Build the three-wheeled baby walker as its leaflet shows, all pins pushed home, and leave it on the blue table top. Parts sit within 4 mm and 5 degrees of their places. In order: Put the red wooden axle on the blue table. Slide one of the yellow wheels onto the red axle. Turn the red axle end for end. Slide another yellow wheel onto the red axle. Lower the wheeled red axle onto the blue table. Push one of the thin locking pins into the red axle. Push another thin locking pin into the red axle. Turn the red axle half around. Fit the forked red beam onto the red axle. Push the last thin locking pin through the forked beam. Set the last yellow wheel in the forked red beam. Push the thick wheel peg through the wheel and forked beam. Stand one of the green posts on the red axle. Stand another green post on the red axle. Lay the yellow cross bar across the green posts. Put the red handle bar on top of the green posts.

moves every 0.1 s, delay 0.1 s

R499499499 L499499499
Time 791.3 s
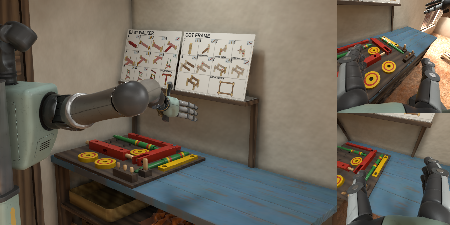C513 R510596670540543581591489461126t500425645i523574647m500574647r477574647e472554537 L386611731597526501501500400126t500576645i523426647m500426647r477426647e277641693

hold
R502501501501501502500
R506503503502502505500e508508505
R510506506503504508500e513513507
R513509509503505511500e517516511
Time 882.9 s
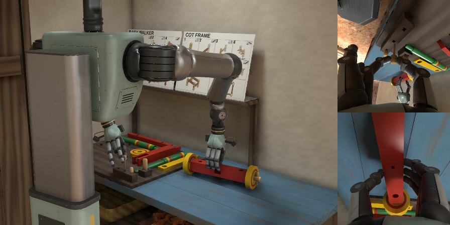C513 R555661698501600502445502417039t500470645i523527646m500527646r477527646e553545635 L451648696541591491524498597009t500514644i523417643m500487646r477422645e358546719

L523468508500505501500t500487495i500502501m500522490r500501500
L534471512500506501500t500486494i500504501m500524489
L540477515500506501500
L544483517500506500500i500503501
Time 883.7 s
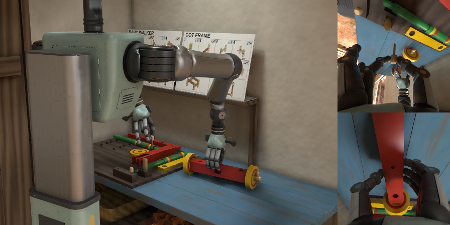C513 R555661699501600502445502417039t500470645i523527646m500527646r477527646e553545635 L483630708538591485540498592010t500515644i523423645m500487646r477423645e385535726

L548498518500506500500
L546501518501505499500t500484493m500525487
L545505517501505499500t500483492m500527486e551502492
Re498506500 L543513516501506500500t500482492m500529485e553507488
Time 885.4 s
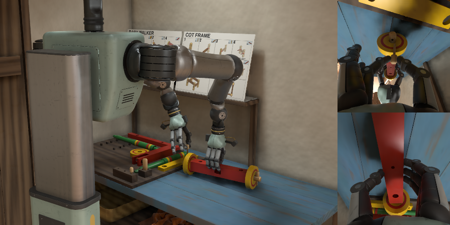C513 R555661698501600502445502417039t500471645i523527646m500527646r477527646e554545635 L521646722536591479556498583010t500515645i523423646m500487647r477423646e430545716

L498499499
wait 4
L498500499499500501500
L497502498498500501500
L497503497
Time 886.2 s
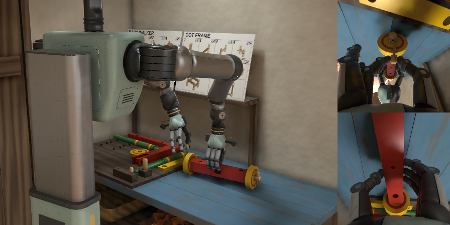C513 R555661698501600502445502417039t500471645i523527646m500527646r477527646e554545635 L521646722535591478555499583010t500515645i523423646m500487647r477423646e430545716

L497504498499500500500
L498504499498500501500
L498504498
L499504498
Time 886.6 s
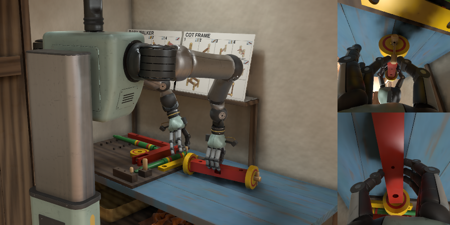C513 R555661698501600502445502417039t500471645i523528646m500527646r477527646e554545635 L520648722534591475555502583010t500515645i523423646m500487647r477423646e431547715

L499504499
L499505499
L498505499
L498504499
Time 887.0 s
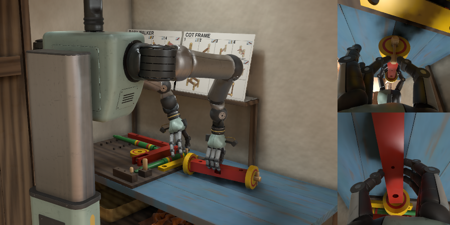C513 R555661698501600502445502417039t500471645i523528646m500527646r477527646e554545635 L520650722534591475556502583010t500515645i523423646m500487647r477423646e432549714

L499504499
L499504499
L499504499
L499504499
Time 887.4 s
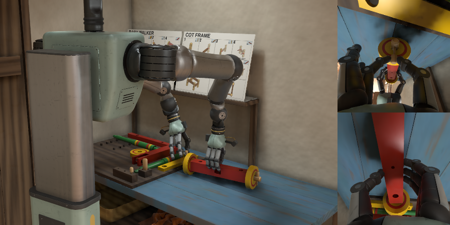C513 R555661698501600502445502417039t500471645i523528646m500527646r477527646e554545635 L520653722534591475555502583010t500515645i523423646m500487647r477423646e432550714

L499505499
L499505499
L498505499
L498504499
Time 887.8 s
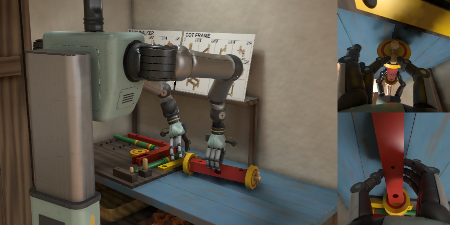C513 R555661698501600502445502417039t500471645i523528646m500527646r477527646e554545635 L520655722534591475556502583010t500515645i523423646m500487647r477423646e433552713

L499504499
L499504499
L499505499
L499505499
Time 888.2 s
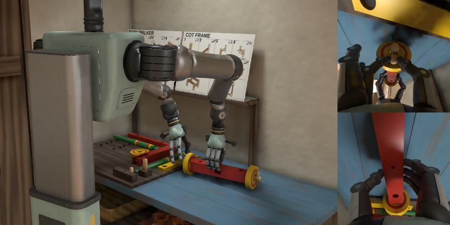C513 R555661698501600502445502417039t500471645i523528646m500527646r477527646e554545635 L520658722534591475556502583010t500515645i523423646m500487647r477423646e434553712

L498504498
L498503499
L499502499
hold
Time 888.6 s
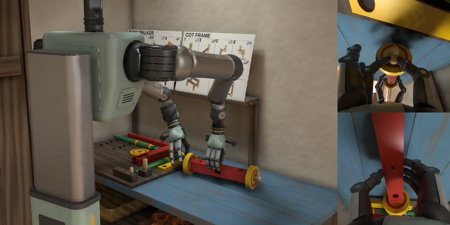C513 R555661698501600502445502417039t500471645i523527646m500527646r477527646e554545635 L520660722534591475555502583010t500515645i523423646m500487647r477423646e434555711

L499499499
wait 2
Lt500493497m500511495
Lt500498499m500503499
Lt500501500m500499500
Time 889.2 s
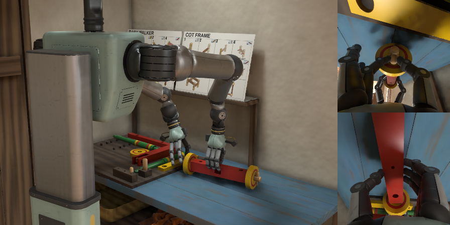C513 R555661698501600502445502417039t500471645i523527646m500527646r477527646e554545635 L520660722534591475555502583011t500515645i523423646m500487647r477423646e435555711

hold
Lt500501500
Lt500501500m500499500
Lt500504500m500497500
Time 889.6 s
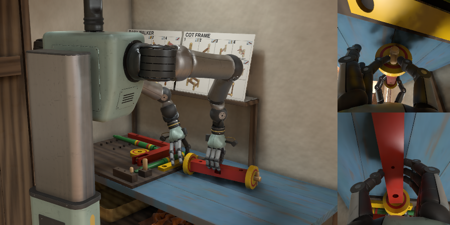C513 R555661698501600502445502417039t500471645i523528646m500527646r477527646e554545635 L520660722534591475555502583014t500517645i523423646m500485647r477423646e435555711

Lt500509500i500490494m500492500r500490494
Lt500509500i500483490m500491499r500486492
Lt500506500i500483490m500494500r500484491
Li500487491m500497500r500484489
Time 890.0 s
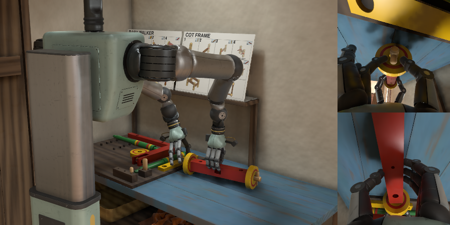C513 R555661698501600502445502417039t500471645i523527646m500527646r477527646e554545635 L520660722534591475555502583029t500524645i523411639m500478647r477413640e435555711

Li500490493r500489491
Li500493494r500495496
Lr500497498
hold
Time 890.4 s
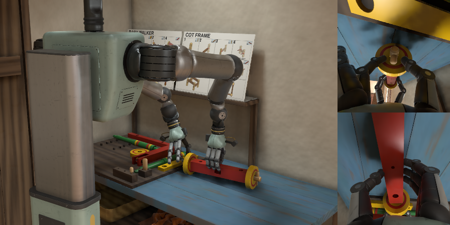C513 R555661698501600502445502417039t500471645i523527646m500527646r477527646e554545635 L520660722534591475555502583031t500526645i523399631m500476647r477402633e435555711

Lr500496496
L498496499r500497497
L496486501
L494477502
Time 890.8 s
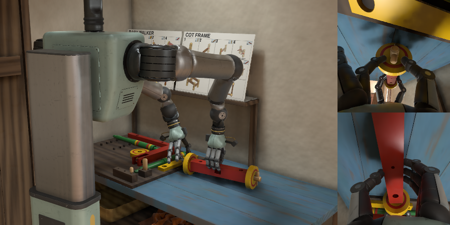C513 R555661698501600502445502417039t500471645i523527646m500527646r477527646e554545635 L520659722534591475556502583032t500526645i523398629m500476647r477398630e434555711

L493471503
L493472502
L495479502
L496487501
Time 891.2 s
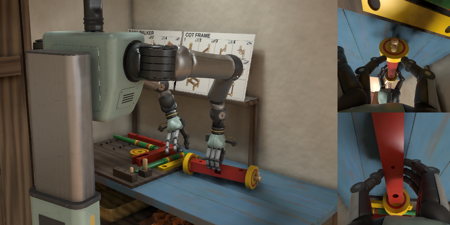C513 R555661698501600502445502417039t500471645i523527646m500527646r477527646e554545635 L518648723534591476555502583032t500526645i523398629m500476647r477398629e429548716

hold
hold
hold
hold
Lt500501500m500499500
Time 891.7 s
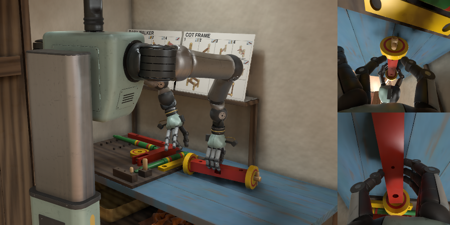C513 R555661698501600502445502417039t500471645i523528646m500527646r477527646e554545635 L517646724534591475555502583032t500526645i523398629m500476647r477398629e428546717

Lt500510503i500505504m500490502r500505504
Lt500527505i500514511m500476504r500515511
Lt500540502i500523515m500459501r500523515
Lt500542497i500523513m500460498r500523513
Lt500528495i500516508m500473496
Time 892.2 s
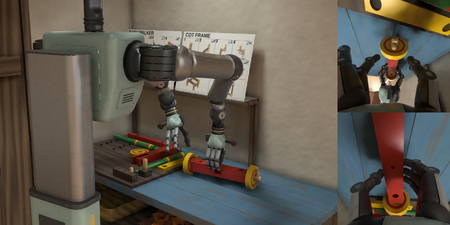C513 R555661698501600502445502417039t500471645i523528646m500527646r477527646e554545635 L517646724534591475556502583076t500547650i523410639m500453651r477410639e428546717

Lt500515496
Lt500507497
Lm500498499
R499497499
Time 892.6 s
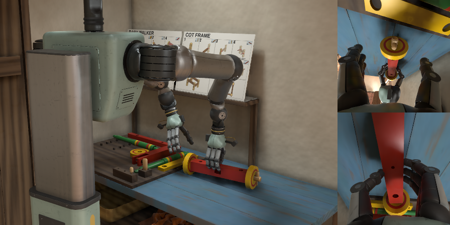C513 R555661698501600502445502417039t500471645i523528646m500527646r477527646e554545635 L517646724534591475556502583126t500573646i523425646m500427647r477425646e428546717

Lt500502500
Lt500501500
hold
R499497499
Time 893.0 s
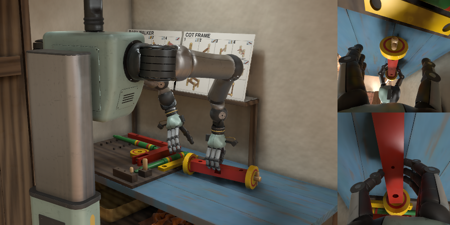C513 R555661698501600502445502417039t500471645i523528646m500527646r477527646e554545635 L517646724534591475556502583126t500576645i523425647m500426647r477425646e428546717

hold
hold
hold
Rt500521493i500490498m500489497r500489497 L497492501500497500500t500499500i500502500m500501500r500502500
R499499499t500509498i500496499m500495499r500495499 L494483504499493501500t500495500i500505500m500505500r500505500
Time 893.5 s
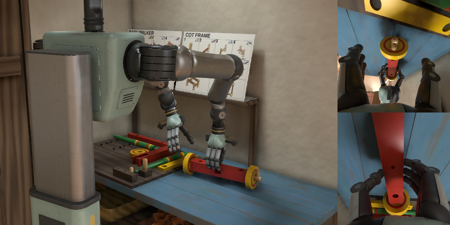C513 R555660698501600502445502417039t500471645i523528646m500527646r477527646e554545635 L517646724534591475556502583126t500576645i523425647m500426647r477425646e428546717

Rt500499500i500501500m500501500r500501500 L490473508498488502500t500492500i500508500m500508500r500508500
L487467512498484503500t500490500i500509500m500510500r500510500
L485466515498482503500t500490500i500510500m500510500r500510500
Rt500500499i500501500m500501500r500501500 L484471516497482503500t500492500i500510500m500510500r500511500
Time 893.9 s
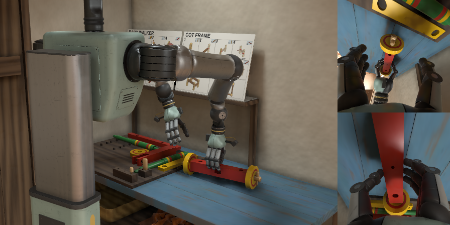C513 R555661698501600502445502417043t500468645i523529646m500529647r477529647e554545635 L514635728535591479540505591116t500568645i523434647m500434647r477434647e421540720

Rt500498500i500502500m500502500r500502500 L483477518497481503500t500493500i500511500m500510500r500511500
Rt500494500i500506500m500506500r500507500 L482483520497481503500t500494500i500511500m500511500r500511500
R503501497501500501500t500490500i500509500m500509500r500509500 L480487520497482502500t500494499i500511500m500511500r500511500
R507502494502500503500t500493500 L480490521497482502500t500493499i500511500m500511500r500511500
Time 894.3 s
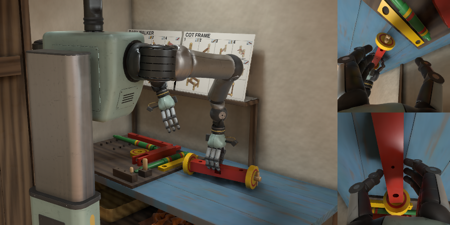C513 R555660698501600502445502417047t500466645i523531646m500531647r477531647e554545635 L507625736536592486512510599094t500559646i523447647m500447647r477448647e412536723

R512502491503499505500 L480495521497482502500t500492499i500510500m500510500r500505500
R516501489503500506500 L481499520497481501500t500491500i500504500m500505500r500505500
R518502487503500506500 L481503520497481501500t500490500i500503500m500503500r500504500
R518502487503500506500 L481507520497482501500t500497500i500501500r500501500
